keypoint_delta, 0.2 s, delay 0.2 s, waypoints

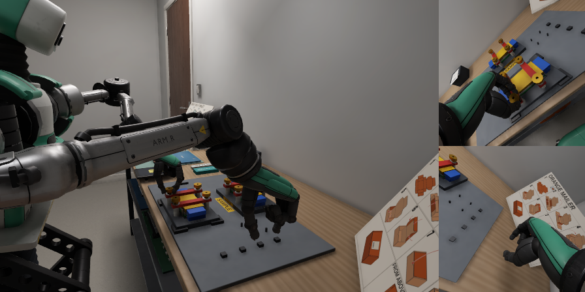R 85 254 426, 2 100 1, 91 -2 41, 17, tips 15 24 124, 15 69 126, 6 44 74, -10 40 66, -21 39 60. L -155 320 770, -1 100 -1, -96 -1 -29, 14, tips 19 -31 124, 25 -61 125, 5 -59 125, -9 -41 57, -21 -41 52. Base. Camera 400, 0 23 97, 100 -1 0

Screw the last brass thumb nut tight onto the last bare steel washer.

R500500499497501499505501503t501499500i501499500m500500500r500500500l501500499 L501500499513500510487500488t499468486i496517494m500513494r500500500l500499498 B500500500
